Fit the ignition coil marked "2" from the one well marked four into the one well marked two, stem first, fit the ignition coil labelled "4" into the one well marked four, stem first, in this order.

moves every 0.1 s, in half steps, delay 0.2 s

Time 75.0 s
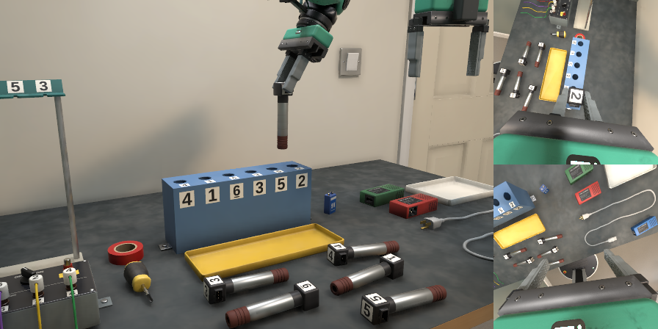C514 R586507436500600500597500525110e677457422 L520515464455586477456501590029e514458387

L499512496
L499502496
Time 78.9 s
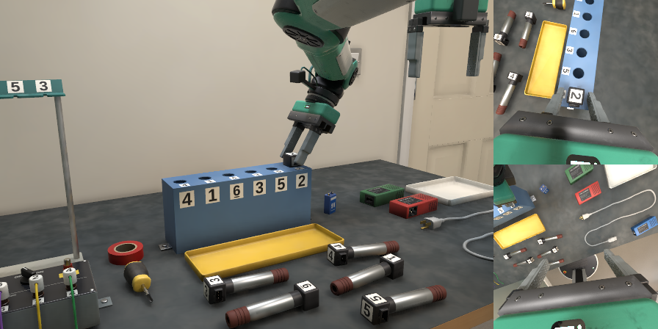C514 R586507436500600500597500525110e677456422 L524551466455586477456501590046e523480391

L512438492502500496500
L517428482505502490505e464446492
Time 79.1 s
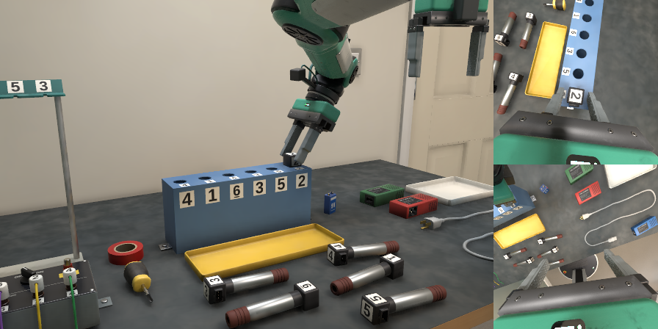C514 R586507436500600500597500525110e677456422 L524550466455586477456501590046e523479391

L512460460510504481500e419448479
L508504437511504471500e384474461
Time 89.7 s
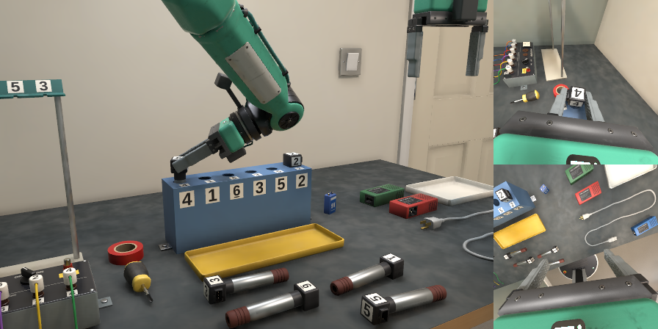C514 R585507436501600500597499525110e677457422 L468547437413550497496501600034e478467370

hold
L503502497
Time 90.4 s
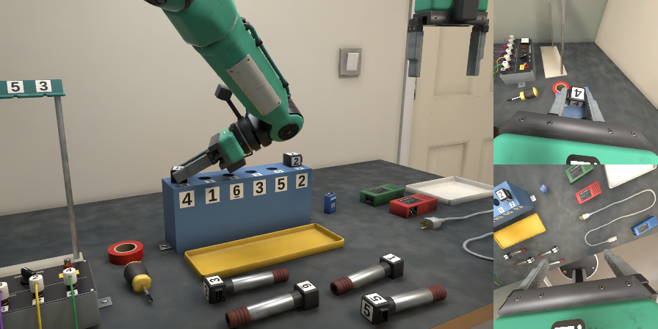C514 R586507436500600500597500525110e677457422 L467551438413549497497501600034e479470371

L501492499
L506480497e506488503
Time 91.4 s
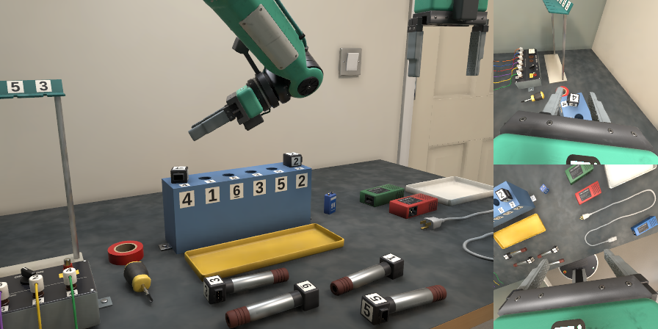C514 R586507436500600500597499525110e677457422 L477529438413549497497500600050e480456370

L518470500
L509486498
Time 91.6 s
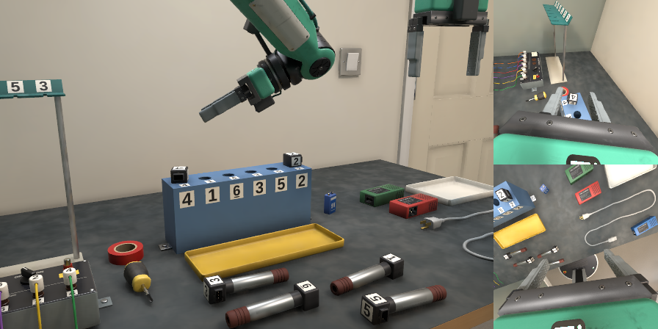C514 R586507436500600500597500525110e677457422 L481522438413549497497501600050e482452370

hold
L500498497
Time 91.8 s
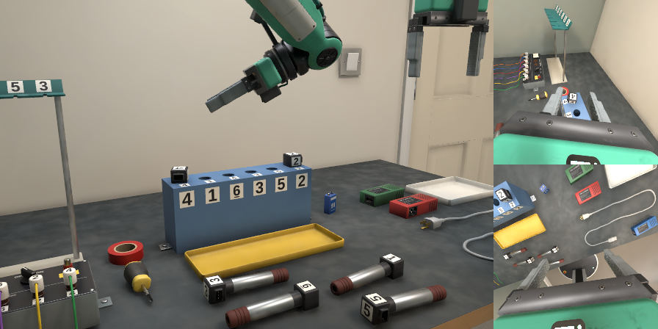C514 R586507436500600500597500525110e677457422 L484519438413549497497501600050e483451370

hold
hold
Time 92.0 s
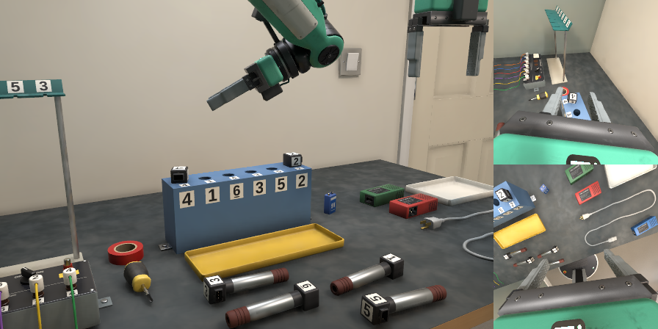C514 R586507436500600500597500525110e677457422 L484518438413549497497501600050e483450370

hold
hold
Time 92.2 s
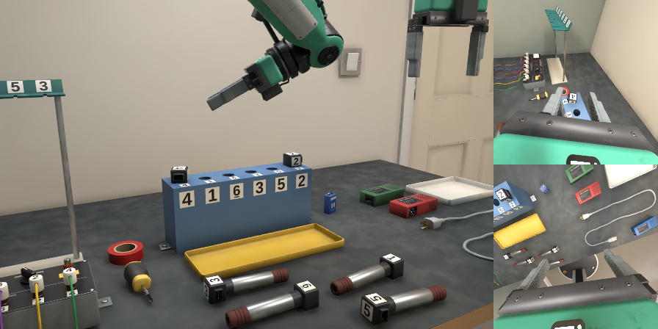C514 R586507436500600500597500525110e677457422 L484518438413549497497501600050e483450370

hold
hold
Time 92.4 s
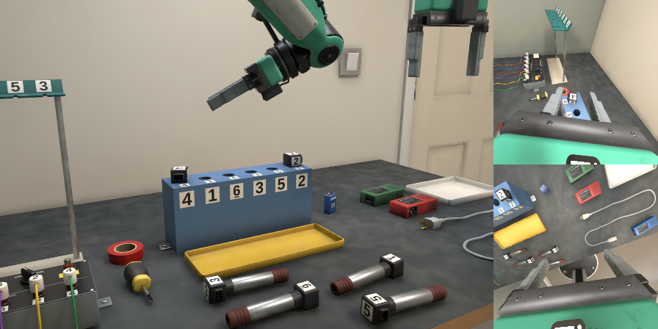C514 R586507436500600500597500525110e677457422 L484518438413549497497501600050e483450370

hold
hold
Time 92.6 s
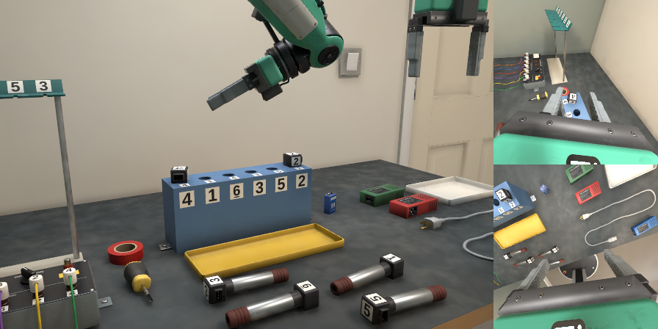C514 R586507436500600500597500525110e677457422 L484518438413549497497501600050e483450370

done
